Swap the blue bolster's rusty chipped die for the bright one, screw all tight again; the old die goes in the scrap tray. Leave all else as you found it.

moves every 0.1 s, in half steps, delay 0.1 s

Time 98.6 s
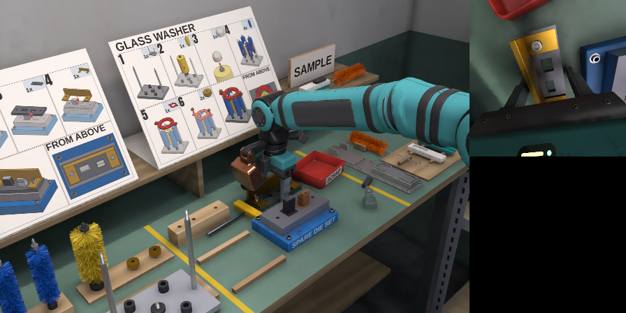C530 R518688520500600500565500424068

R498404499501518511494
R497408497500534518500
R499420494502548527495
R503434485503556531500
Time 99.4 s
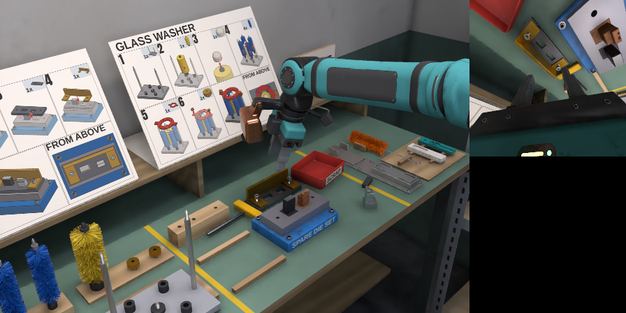C530 R520662516473596509516514402047

R535494441504558535496
R538500436504558534500
R542502436503558534495
R543504438503558534500
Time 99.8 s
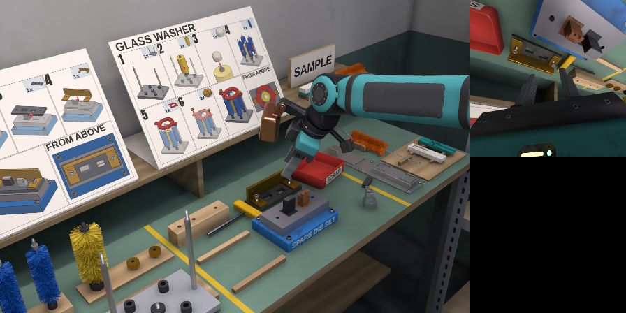C530 R526662505459588525475515404038

R543504438502558533495
R543502438503556533500
R540502441503554530500
R535502452503546525500
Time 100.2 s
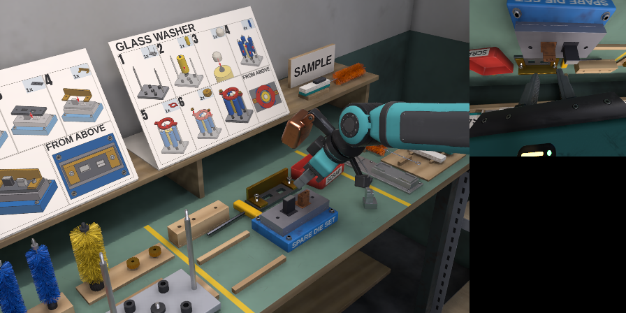C530 R534663494453577543440507421033

R526500463501534520500
R514500478500518511500
R507498490500508506497
R503500500500502500497
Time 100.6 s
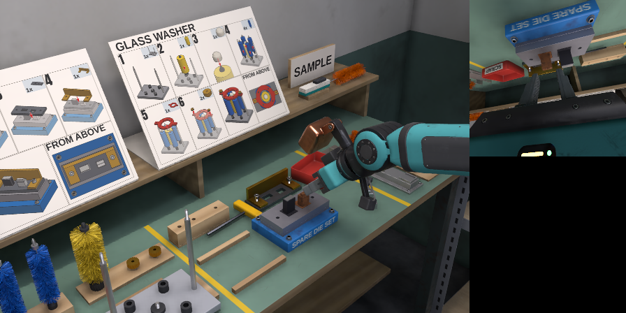C530 R538663488454572552425500434033

hold
R501496498
hold
hold
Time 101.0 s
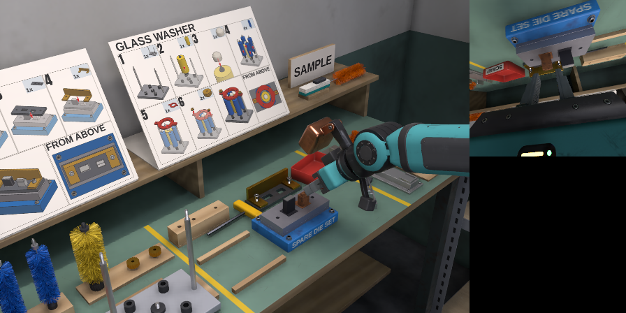C530 R538663488454572552424500434030

R501498498
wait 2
R496514505
R491528511
R487536515
R487530515
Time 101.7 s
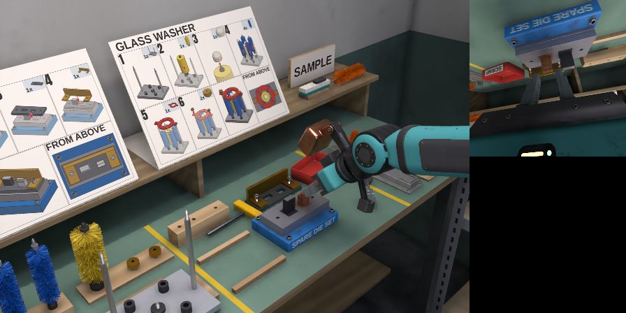C530 R537666489454572552424500434030

R488524514
R488522514
R487522515
R488520514
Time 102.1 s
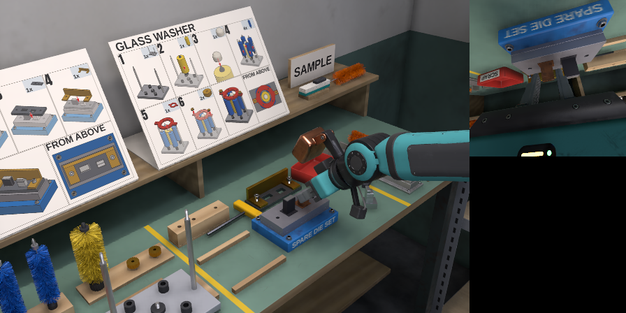C530 R535671492454572552424500434030

R493512508
hold
R501498498
R501498498500500500470
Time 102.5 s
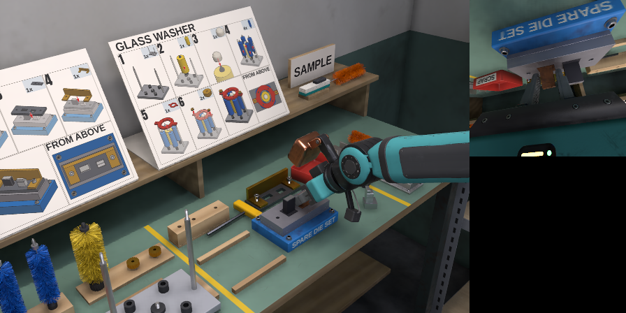C530 R533674494454572552424500434030

hold
hold
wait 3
R501482498
R502464501500502500500
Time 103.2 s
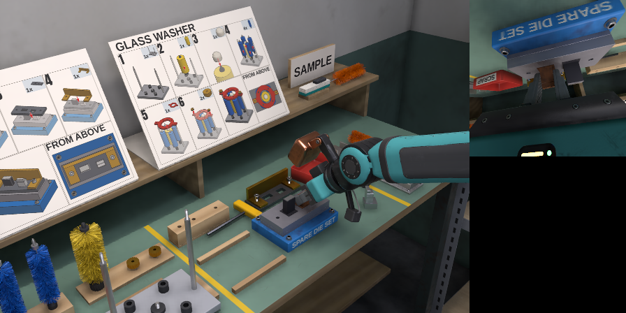C530 R533674494454572552424500434022

R505446512500508500500
R511444530502516501500
R521460565503524500500
R532480592500528500500
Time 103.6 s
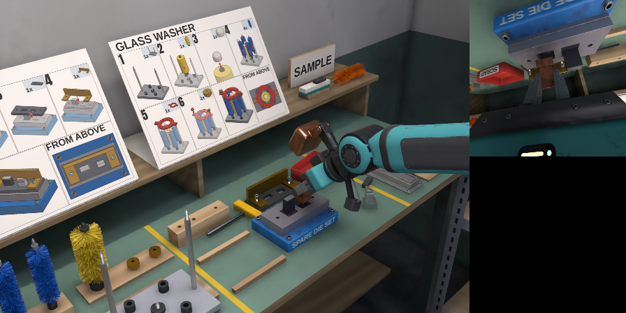C530 R534667496457572554422500438022

R539492613500530500500
R540496617502530501500
R541496620503530499500
R539496618503530499500
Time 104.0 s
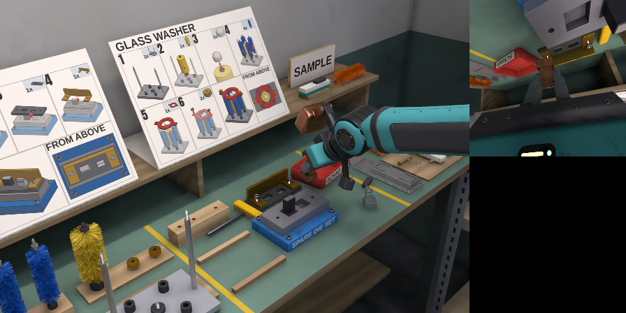C530 R540665515467572561412499453022

R540500616501530498500
R538508611502530501500
R530536587502524501500
R522564559502516501500
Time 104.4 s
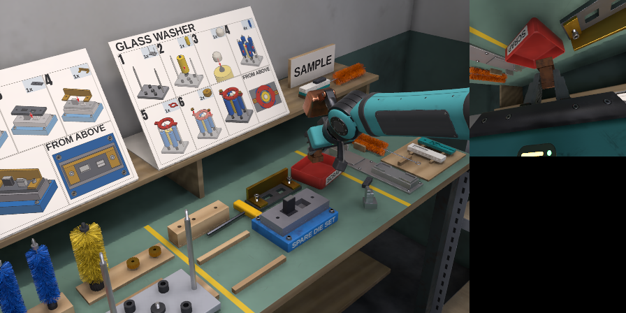C530 R546665534478572565405500468022

R511574528
R504564509
R500542498
R501528496
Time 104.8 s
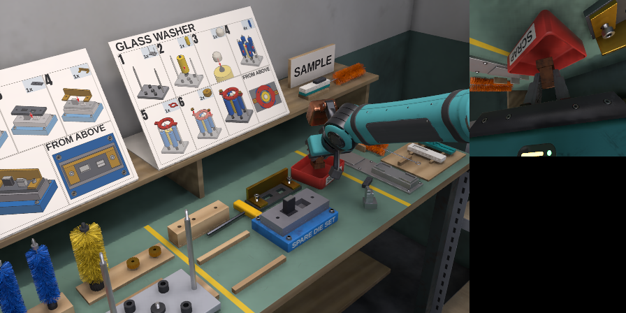C530 R550678545484572568403499477022

R500514498
hold
hold
hold
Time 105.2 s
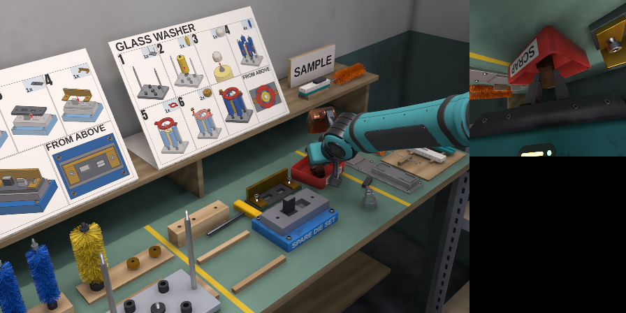C530 R550682545484572568403499477022

hold
hold
R501496496
R499496496
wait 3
R500496498500500500515
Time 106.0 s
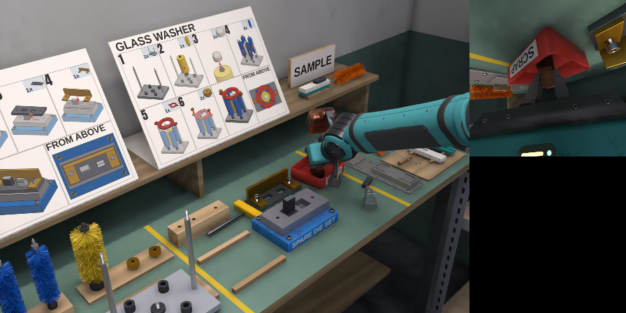C530 R549682545484572568403499477022

R500496498500500500509
hold
hold
hold
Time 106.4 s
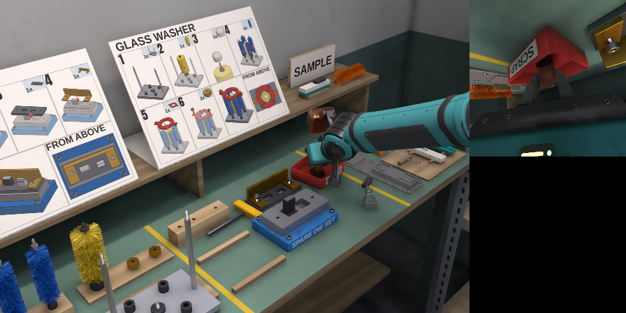C530 R549682545484572568403499477031

hold
R502470492
R506440483
R514412468496506499500
R525408453490510498497
R543432428484514497500
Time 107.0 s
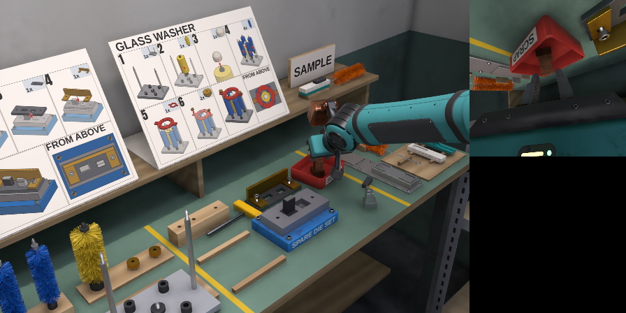C530 R551674542485572567402500478031

R560462406482516496500
R570488393480518496500
R573502390480518497500
R572510390478518497500
